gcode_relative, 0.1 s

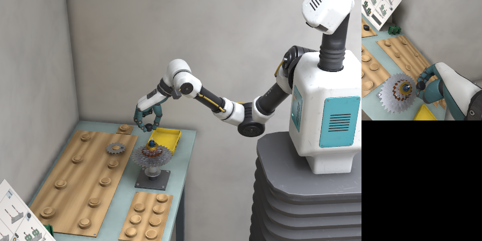R 483 -319 205, 0 0 -100, 100 3 0, 16, tips 15 31 124, 23 62 125, 6 63 125, -10 42 56, -22 42 51. Base. Camera 494 1291 1208, -6 -85 -52, -100 7 0

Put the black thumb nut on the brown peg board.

G91 G1 X6.8 Y-21.4 Z-1.3 A0.0 B0.1 C-1.5 S1.8
